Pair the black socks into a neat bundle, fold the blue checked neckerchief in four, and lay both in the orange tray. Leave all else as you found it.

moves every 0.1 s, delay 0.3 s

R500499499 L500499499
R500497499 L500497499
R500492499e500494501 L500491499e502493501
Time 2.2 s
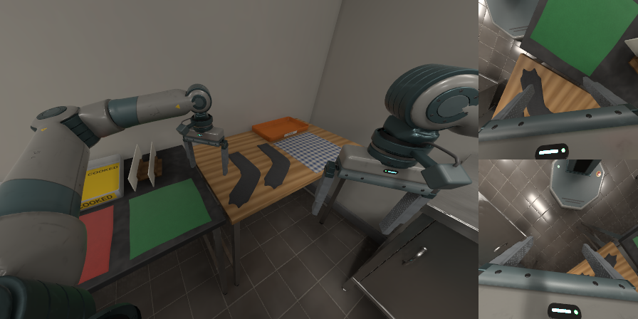C536 R562584301500600500406500534128e640529271 L470602368500600500406500534128e391547341

R500484499e500486500 L500483499e502485501
R500475498e500478500 L501474499e502477501
R500468498e500473500 L501468498e502473501
R500467498e500472500 L501467498e502471501
R500468499e500473501 L500468499e502472501
R501471499e500474501 L500470499e502472501
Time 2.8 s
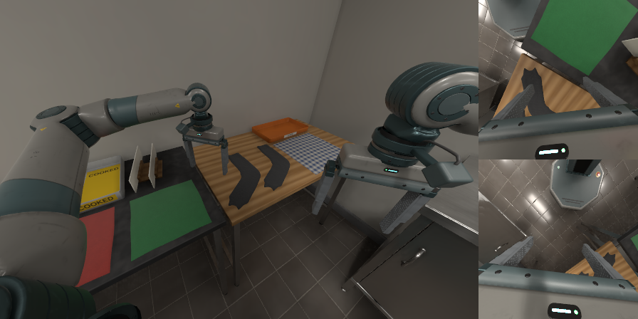C537 R562583301500600500406500534128e640528271 L470602368500600500406500534128e391546341

R501471499e500473501 L500471499e502473501
R500470499e500472500 L500470499e502471501
R500472498e500474500 L500472499e502474501
R500475498e500476501 L500474499e502475501
R500474499e500476501 L500473499e502475501
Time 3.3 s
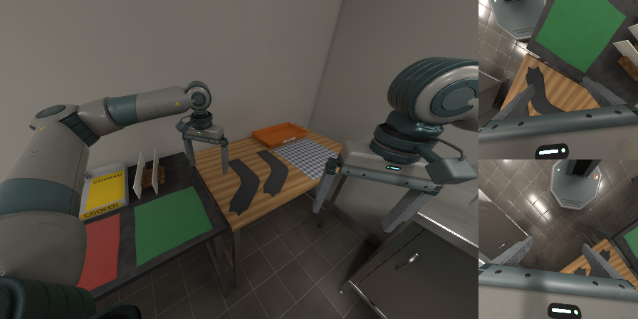C536 R562582301500600500406500534128e639528271 L470600368500600500406500534128e391546341

R500475499e501476501 L501474499e502475501
R500475499e501476501 L501475498e502475501
R500480498e501479501 L501479498e501477501
R501487498e501486501
hold
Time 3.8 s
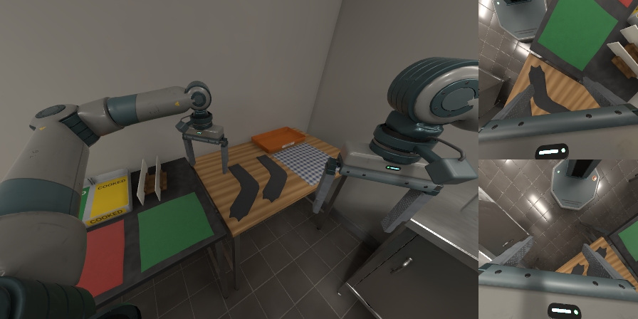C536 R562582301500600500406500534128e639528270 L470600368500600500406500534128e391546341

L500497499
R500498499
hold
hold
hold
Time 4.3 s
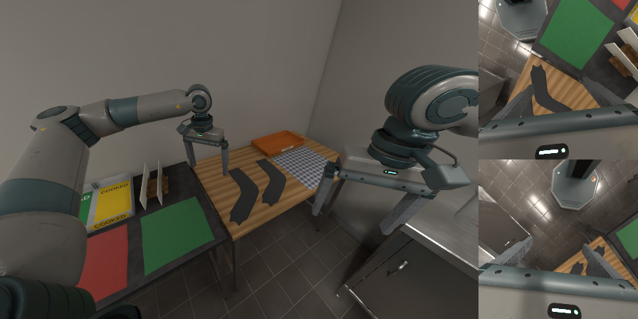C536 R562584301500600500406500534128e640529271 L471602368500600500406500534128e391546341

R500499499
B503497503
B508492508
B514485515
B519479521
B525474527
B531469532
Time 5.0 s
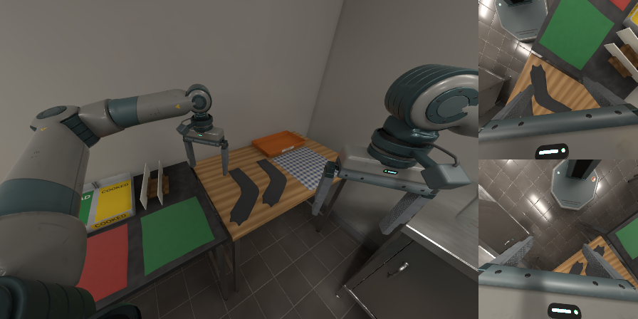C536 R562584301500600500406500534128e641529271 L471602368500600500406500534128e392546342

B536464537
B540459542
B543456546
B547453549
B549451552
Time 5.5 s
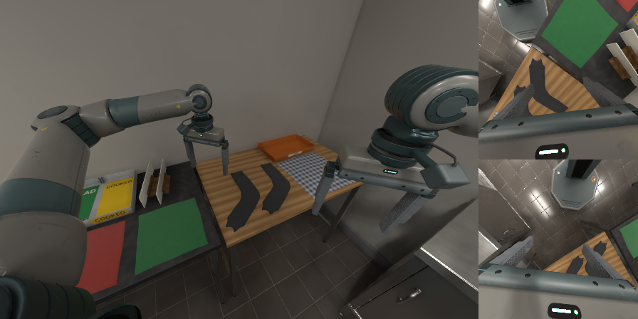C536 R562584301500600500406500534128e640529271 L471602368500600500406500534128e391546342

B552449554
B553448555
B554448555
B553448556
B552448555
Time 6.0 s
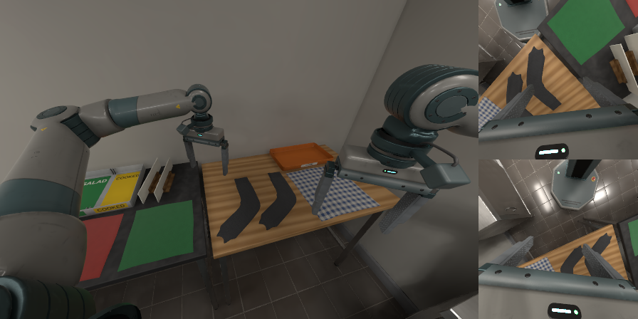C536 R562584301500600500406500534128e640529271 L471602368500600500406500534128e391546341

B551450553
B549452550
B545455548
B541458544
B538462540
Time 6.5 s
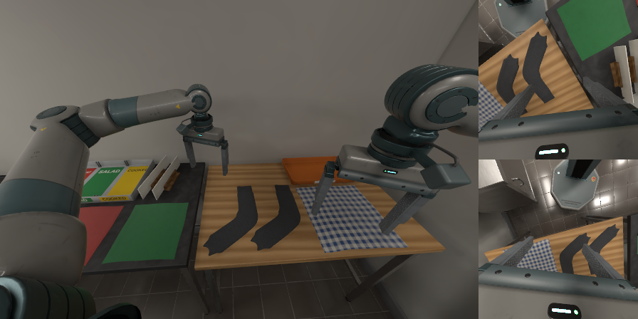C536 R562584301500600500406500534128e639529271 L470602368500600500406500534128e390546341

B533466535
B528471530
B522477524
B517483518
B511489512
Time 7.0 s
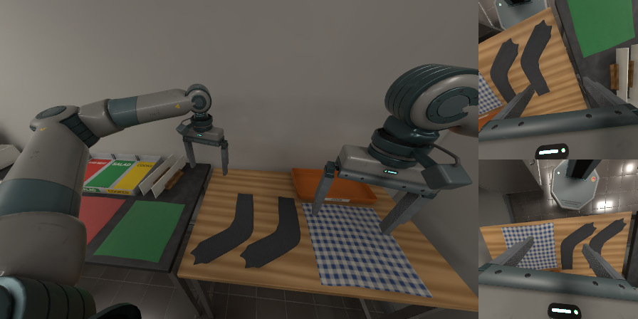C537 R561584301500600500406500534128e639528270 L470602368500600500406500534128e390546341

B505494506
hold
hold
hold
hold
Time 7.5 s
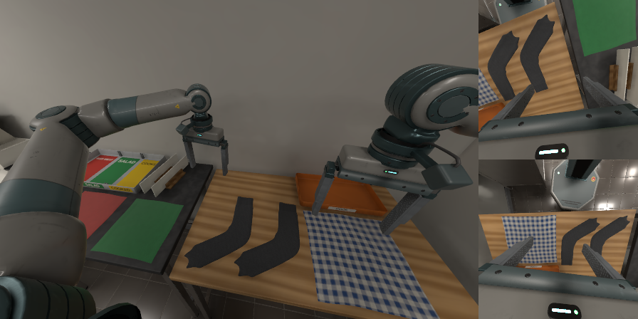C537 R561584300500600499406500534128e639528270 L470602367500600500406500534128e390546340

hold
R501506508500500500460 L506504492499503501460
R500513517500499500460 L512509482497507501460
R499524532500498500460 L521517470495512502460
R498533545500498500460 L528525460493517503460
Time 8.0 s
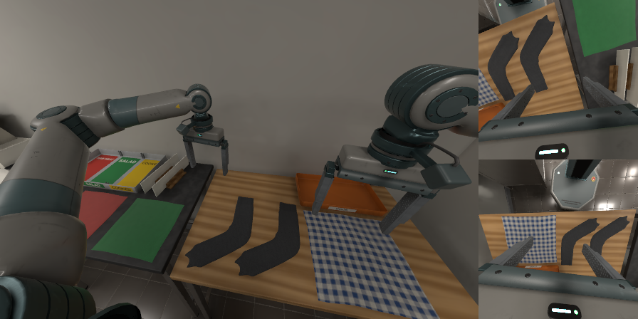C536 R562584301500600500406500534128e640529271 L471602368500600500406500534128e391546341

R498541555501498500470e487530526 L534531453492520504460
R498545561501497500500e482531529 L538533448492522505500
R499547563501497500500e480532529 L539535445491523506500
R499548563501497500500e480534528 L539535444492523506500
R499550562501497500500e477533528 L538537445492523507500
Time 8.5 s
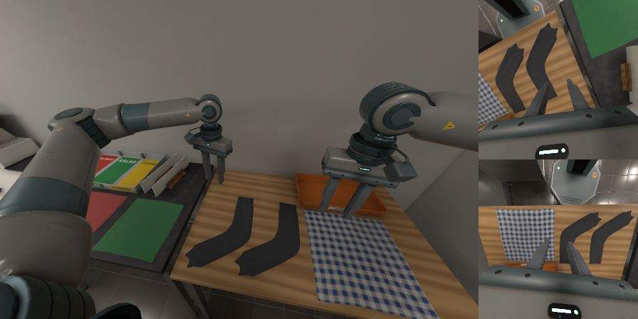C536 R561593313500600499405500532046e637536277 L478609358497600494412500548046e397549345

R498552561502497500500 L538538447492522507500
R498554558502497500500 L536540449493521507500e567523516
R498556555 L534541452494520506500
R499557550502498500500 L530542456495518506500
R499557545502498500500 L527542460496516505500
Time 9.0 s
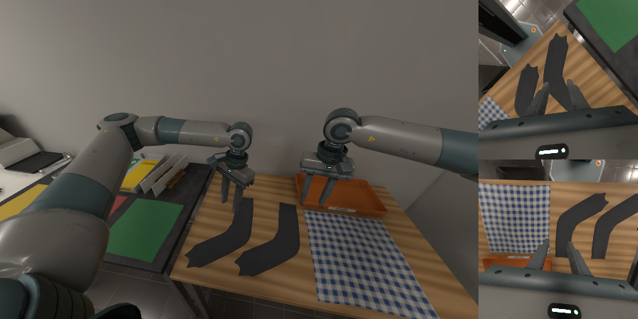C536 R560611337500600498404500529046e629548288 L492623337485598486430499572046e418555353

R499556538 L523542466496514505500
R498555533501498500500 L520541471497512504500
R499553528 L517539475498510503500
R499550525 L515537478498508503500
R499546521502499499500 L513534480499507503500
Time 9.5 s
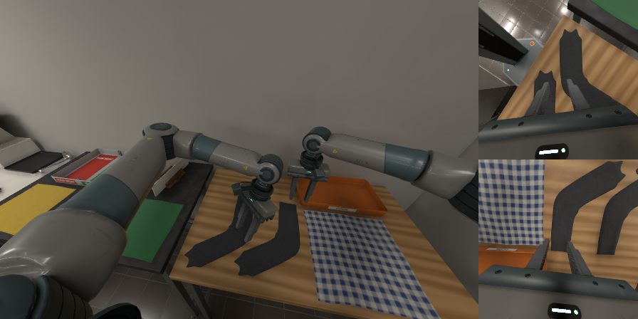C537 R560632356499600499403500526046e619560296 L504639321473595485449500586046e442565356

R499541518 L512531483499507502500
R499534514 L509525486499506502500
R500524511 L507519489
R499515507 L504512493
L502506496500501500500
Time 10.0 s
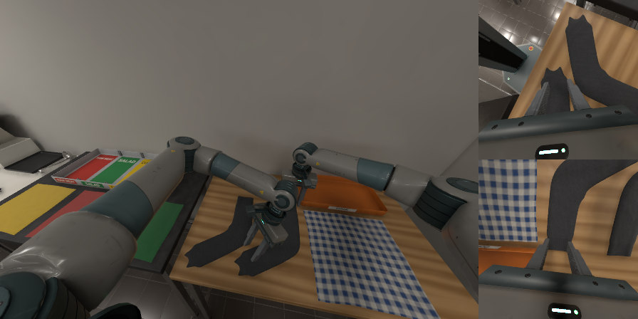C537 R559652365500600499403500524046e612571300 L510653313466593486460500592046e455576354

hold
R500500499500500500500
hold
hold
hold
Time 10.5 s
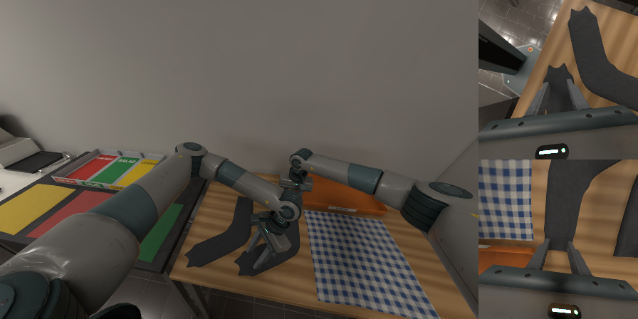C537 R559658369500600500403500524046e609575301 L512658311465593486463500593046e459580353

hold
L499498498
R499498498
hold
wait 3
R500505499 L497505498
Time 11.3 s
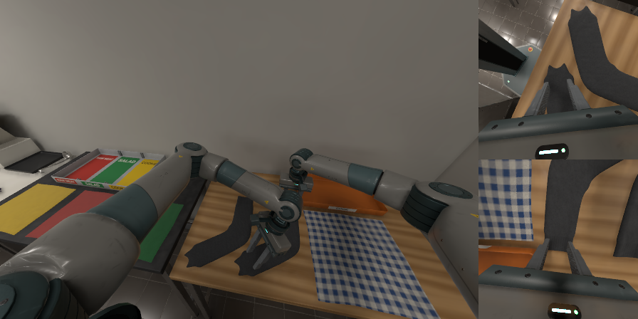C537 R559658368500600500403500524046e609575301 L511658310465593486463500593046e459579353

R500511499500499500500 L495511497500501500500
R500516499 L493515496
R500517499 L493516497
R499514499 L494513497
R499509499 L496509498e498503499
R499505499 L497505498
hold
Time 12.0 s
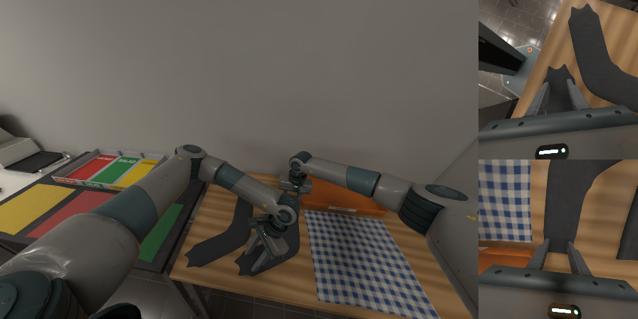C537 R559662368500600500403500523046e608577301 L510662310465593486464500593046e458582353

hold
hold
R500502499500500500495 L498503499500500500495
L498502498
R500502499500500500495 L498502499500500500495
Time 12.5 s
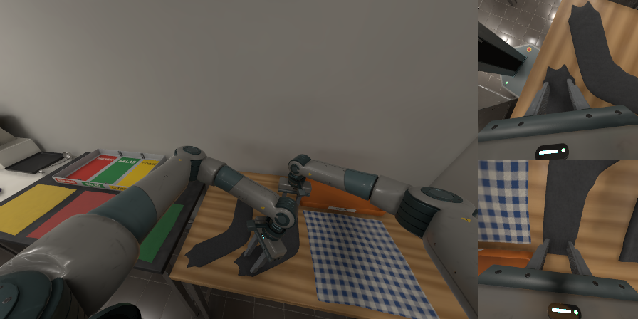C536 R559665369500600500403500523046e607579301 L509664310465593487464500593046e458583353

R500502499500500500495
R500502499500500500495 L499502499500500501495
R500502499500500500495
R500502498500500500495 L499502499500500501495
R500502498500500500495
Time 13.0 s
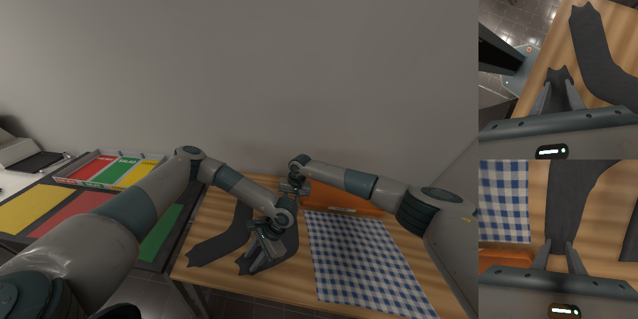C536 R559665369500600500403500523037e608579301 L509664310465593487464500593036e457583353

R500502498500500500495 L499502499500500500495
R500502499500500500495
R500502499500500500495 L499502499500500500495
R500502499500500500495
R499502499500500500495 L499502499500500500495
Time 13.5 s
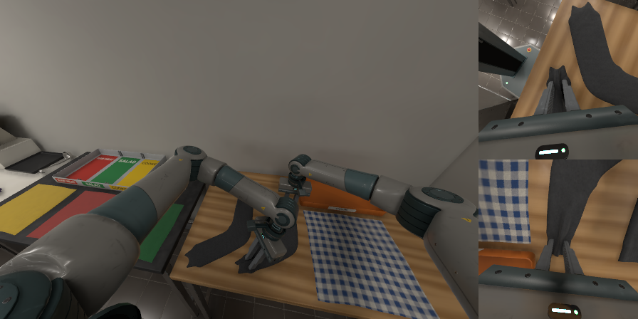C536 R559665369500600500403500523025e608579301 L509664310465593487464500593022e458583353

R500502499500500500495
R500502499500500500495 L499502499500500500496
R500502498500500500496
L499502499500500500497
R500502498500501500497
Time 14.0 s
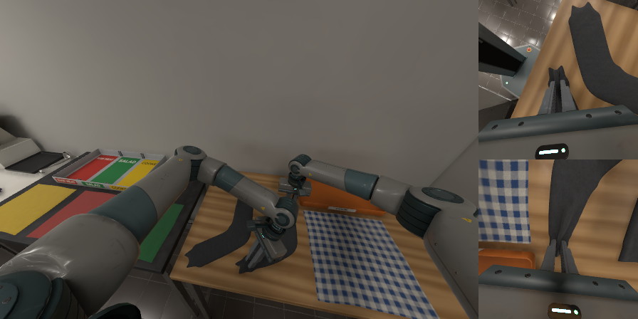C536 R559665369500600500403500523013e608579301 L509664310465593487464500593013e458583353

hold
hold
L499502499500500500497
hold
hold
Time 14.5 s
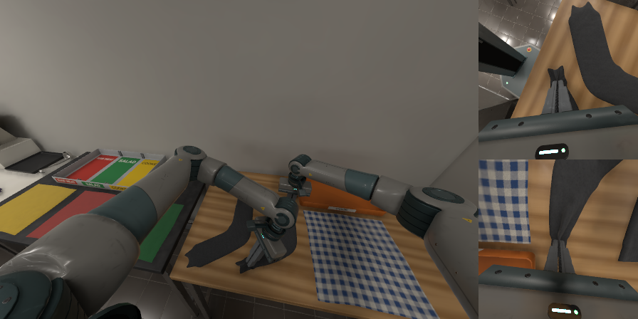C536 R559665369500600501403500523004e608579301 L509664310465593487464500593003e458583353

R500498498499500500490 L499497499
R501492498 L500491499
R501481498 L501481498
R502470497 L501471497
R501459496 L501460496
R498452496500499500500 L498454495
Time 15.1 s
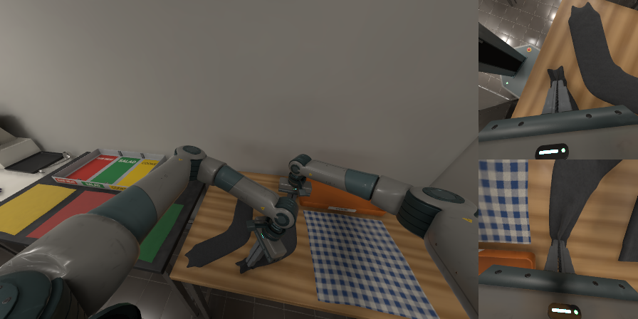C536 R559665369500600500403500524003e608579301 L509663309465593487464500593003e458582353

R486449496 L488451495500499500500
R470451497500498500500 L473453495500498501500
R451463498500497500500 L457464495500497501500
R437476499500496500500 L444477494499496501500e446484504
R429488500500496500500 L436488495499496501500e437490501
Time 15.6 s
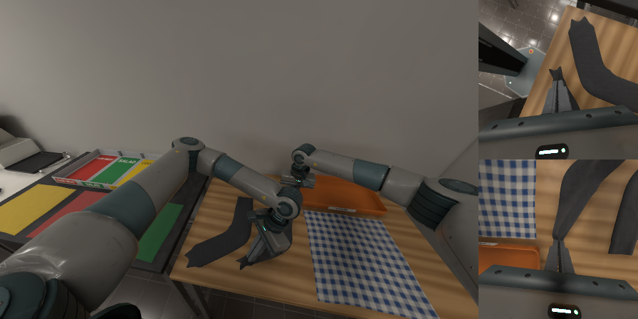C536 R559650368500600500403500523003e610571301 L509649308465593487464500593003e457574354

R426495501 L433496496499496500500
R428505505500497500500 L434505499
R432514508501497500500 L438514504500497501500
R441525514 L446525510
R452534518 L455534516
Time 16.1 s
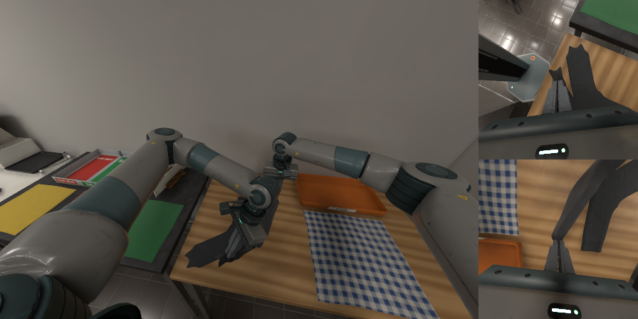C537 R537641368500600500402500519003e597566308 L489640307466593485460500592003e438568356

R463539520 L464539519
R471541519 L471540519e463515487
R478538516 L478538516
R483534512 L483534512
R489527508 L489527508
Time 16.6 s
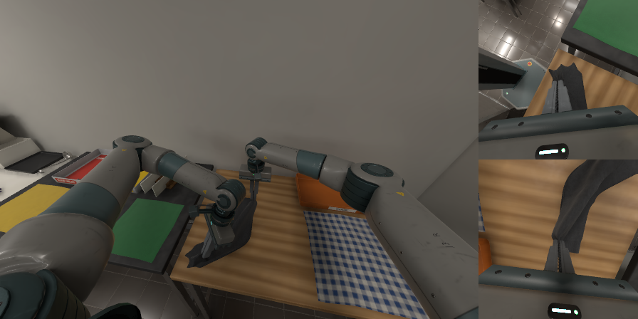C537 R516651373500600499401500517003e575572313 L469650311466592484458500591003e415573351

R494520505501500500540 L493520505501500499540
R497512502 L496512502501500499540
R499506500 L498505501501500500538
L500502499500500500500
L500501499
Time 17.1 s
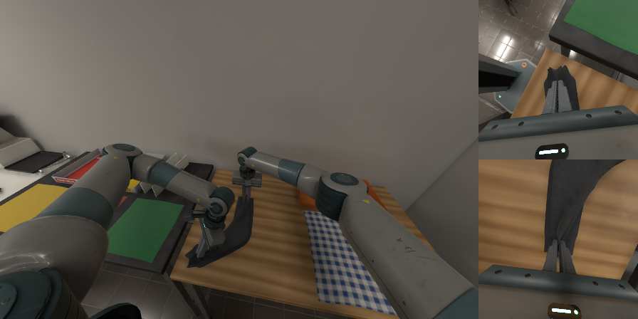C537 R509663378500600500401500517021e563579313 L463662316466593484458500591006e407578347

hold
hold
hold
R500497499 L501499499
R500493499 L502497499
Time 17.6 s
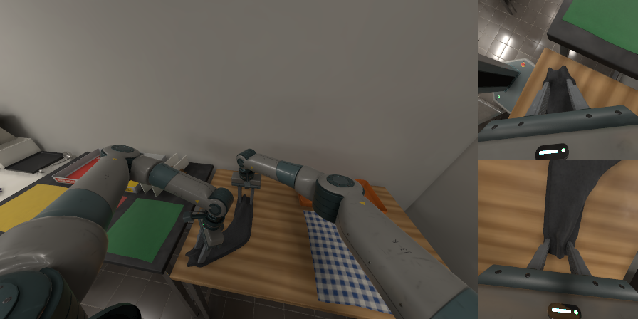C536 R509665379500600500401500517043e561580313 L462663317466593484458500591043e406578347

R500484497500502500500 L503493500
R500474495500505500500 L505488501500499500500
R499464487500515500500 L505481503501497499500
R497459479500526500523 L503473506501494498506
R495463471500536501500 L498467512502487497500
R494471467500542501500 L493465517503481495500
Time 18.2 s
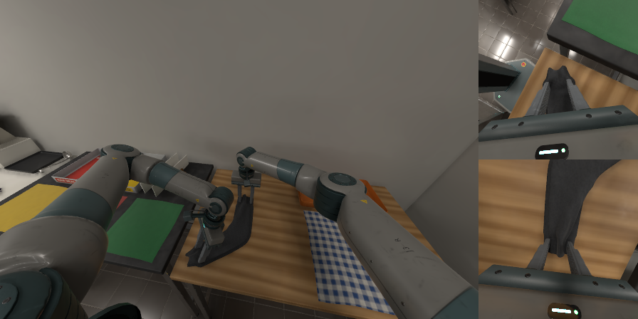C537 R508661378500600500402500518043e562578313 L463662317466593484458500591044e407577347

R494481465499546501500 L487468522505475494500
R493488464499547500500 L484472525506471493500
R493494464499548500500 L482477527507468493500
R493496464499548500500 L482482528507466493500
R494498464499548501500 L482485529508466494500e456487470
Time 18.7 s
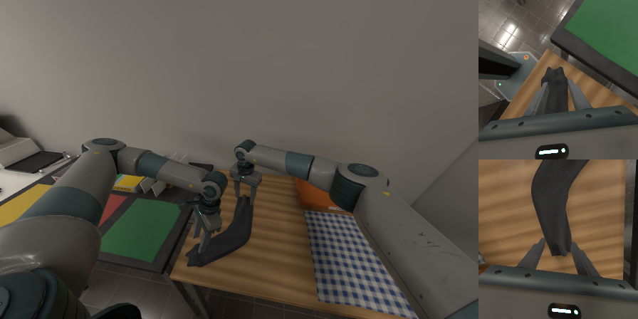C537 R506649369500600501418499558066e571572314 L462651322473595481443500582050e397570344

R494499464499548501500 L482487529509466495500
R494500464500548501500 L482487529510466496500
R494502464500548500500 L482487529510466496500
R494504464500548500500 L482487529510466497500
R494508464499547500500 L482487529510467498500
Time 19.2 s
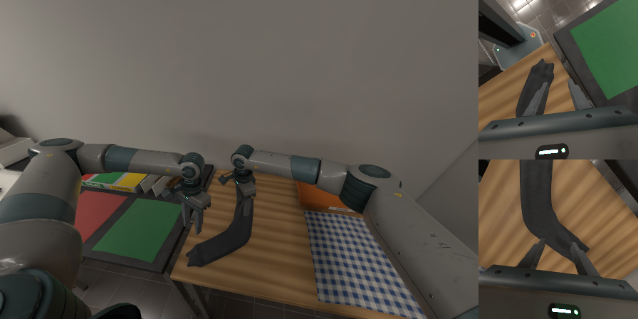C537 R504648356500600500468500595066e577572313 L455644333490598483414500550050e379565333

R493515465499546500500 L484487527510469499500
R494521467499543501500 L486487524509473500500
R495522474500535500500 L489488518507479500500
R497519481500526500500 L492490513505485500500
R498512488500516500500 L495494507503491500500
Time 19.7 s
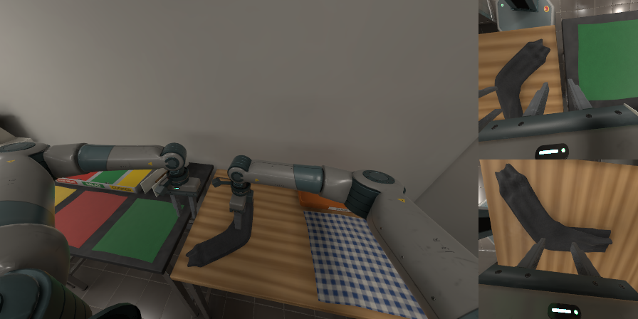C536 R501650343500600500529500596066e580576312 L448640344499600493400500508050e369563324

R499506493
hold
hold
hold
hold
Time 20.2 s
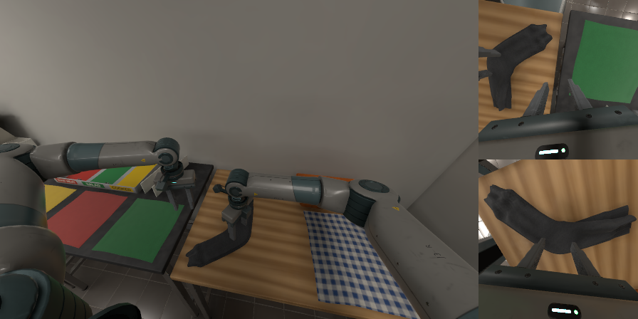C536 R500657336500600500560500580066e580583311 L445637350500600500401500488050e366562321

hold
hold
R501499499 L502499498
hold
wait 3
R500506499
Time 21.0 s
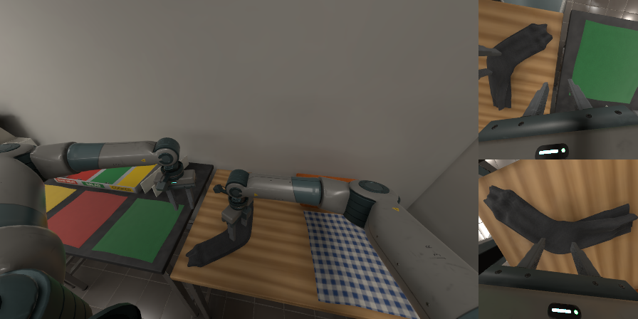C537 R500657336500600500560500580066e580583311 L445637350500600500401500487050e366562321

R500513500500499500500
R499519500
R499520500
R500517500
R500512499
hold
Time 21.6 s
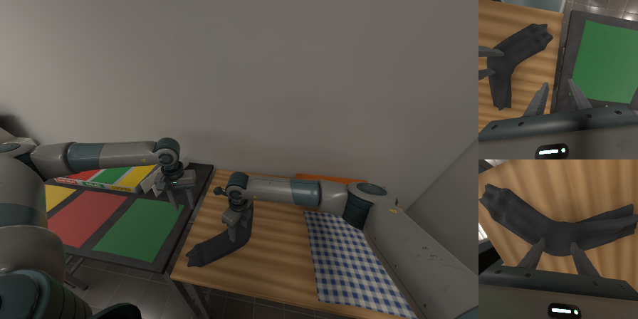C536 R499661337500600500560500580066e580585310 L445637350500600500401500488050e366562321

hold
R500502499500500500495
hold
R501502499500500500495
hold
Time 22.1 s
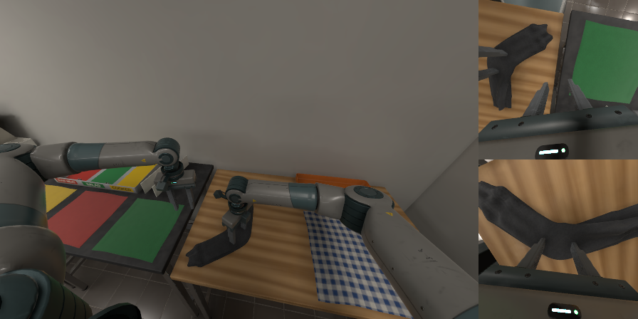C536 R499665337500600500560500580065e579587310 L445637350500600500401500488050e366562321

R501502499501500500495
hold
R501502499500500500495
hold
R501502499500500500495
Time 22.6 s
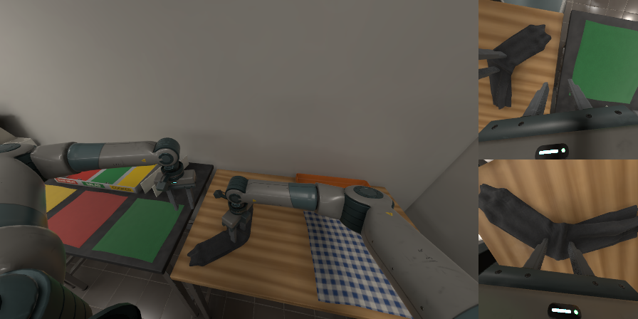C536 R499665337500600500560500580052e579587310 L445637350500600500401500487050e366562321

hold
R501502498500500500495
hold
R501502498500500500495
hold
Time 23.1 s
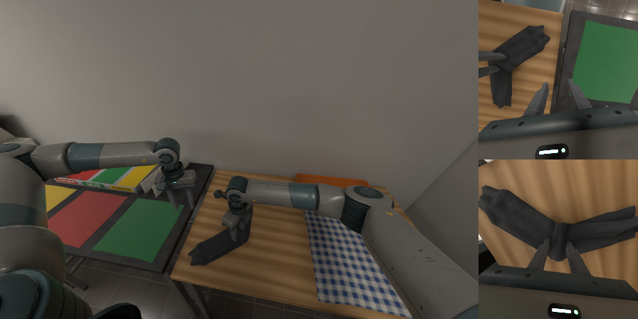C536 R499665337500600500560500580038e579587310 L445637350500600500401500488050e366562321

R501502499500500500495
hold
R501502499500500500495
hold
R501502498500500500495
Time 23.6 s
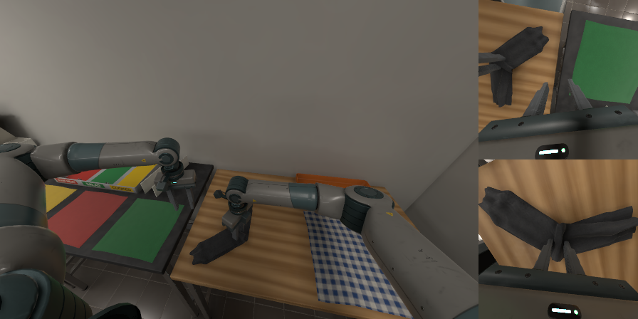C536 R499665337500600500560500580029e579587310 L445637350500600500401500488050e366562321

hold
R501502498500500500495
hold
R501502499500500500495
hold
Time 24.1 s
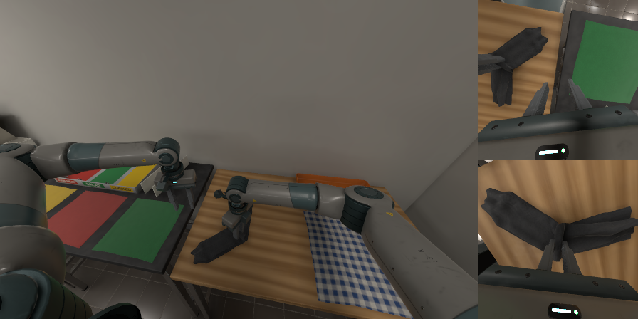C536 R499665337500600500560500580015e579587310 L445637350500600500401500488050e366562321

R501502499500500500497
hold
R501502499500500500497
hold
hold
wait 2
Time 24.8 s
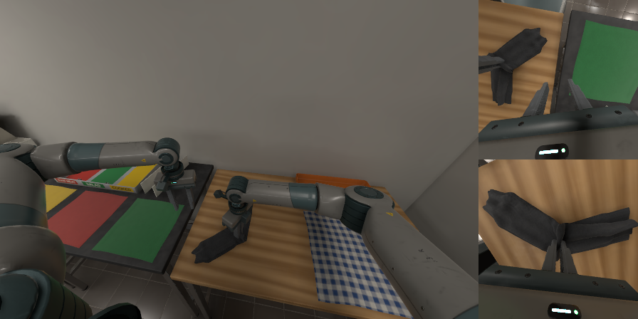C536 R499665337500600500560500580009e579587310 L445637350500600500401500487050e366562321

hold
R501497498500500499495
R501491498
R501481498499500498500
R500471499498500498500
R500461499498500497500
R501455499497500496500
R503449499497500496500
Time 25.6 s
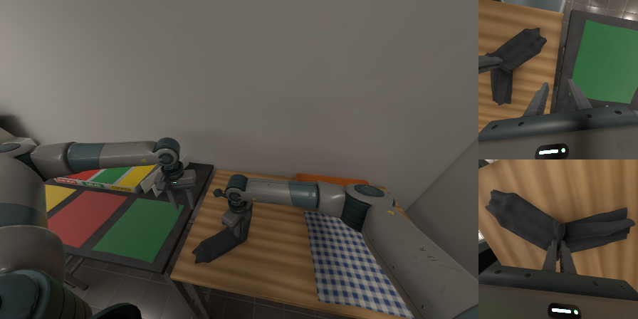C537 R499662337501600499560500580008e579586310 L445637350500600500401500488050e366562321

R506445500497499495500
R514441503497498495500
R523439506498497494500
R535441510498495494500
R546445513499494494500e521450498 Le501502501
